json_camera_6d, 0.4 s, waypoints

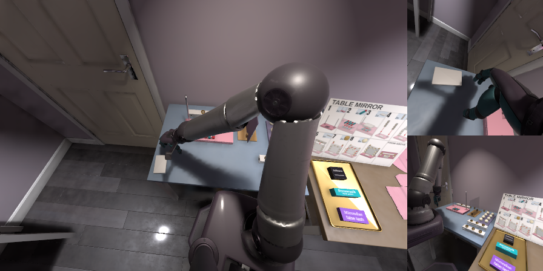R -154 64 727, 4 53 85, -89 -38 27, 76, tips 15 1 124, 24 92 126, 6 92 125, -10 40 66, -21 39 60. Base. Camera 745, 0 -53 -85
{"arm": {"position": [-0.154, 0.064, 0.727], "rotation": [-0.464, 0.762, -0.451, -0.885, -0.377, 0.272], "gripper": 0.076, "thumb": [0.015, 0.001, 0.124], "index": [0.024, 0.092, 0.126], "middle": [0.006, 0.092, 0.125], "ring": [-0.010, 0.040, 0.066], "little": [-0.021, 0.039, 0.060]}, "base": [0.000, 0.000, 0.000]}

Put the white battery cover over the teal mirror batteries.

{"arm": {"position": [-0.223, 0.117, 0.723], "rotation": [0.014, 0.847, -0.532, -1.000, 0.010, -0.010], "gripper": 0.075, "thumb": [0.015, 0.001, 0.124], "index": [0.024, 0.092, 0.126], "middle": [0.006, 0.092, 0.125], "ring": [-0.010, 0.039, 0.065], "little": [-0.021, 0.039, 0.060]}, "base": [0.000, 0.000, 0.000]}
